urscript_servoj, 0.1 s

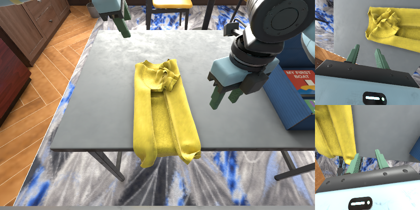R joints 134 42 -90 118 100 -93 56, 444 -163 116, 0 -1 -100, 35 -94 1, 45. L joints 135 24 -82 84 85 -86 -30, 633 84 206, 36 -15 -92, -93 -3 -36, 46. Torso joints 304. Base. Head 0 54. Camera 218 0 414, 58 0 -81, 0 -100 0
servoj([2.3401, 0.7337, -1.5723, 2.0646, 1.7429, -1.6194, 0.9749]) # right
rq_move(152) # right
servoj([2.3477, 0.4209, -1.4270, 1.4622, 1.4758, -1.4961, -0.5206]) # left
rq_move(147) # left
set_torso([0.304])
set_base([0.000, 0.000, 0.0000])
set_head([-0.0015, 0.9503])

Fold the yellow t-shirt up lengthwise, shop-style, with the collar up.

servoj([2.3407, 0.7334, -1.5720, 2.0655, 1.7431, -1.6198, 0.9761]) # right
servoj([2.3096, 0.3902, -1.4512, 1.3880, 1.5410, -1.5961, -0.5178]) # left
set_base([0.000, 0.000, -0.0001])
set_head([-0.0015, 0.9475])
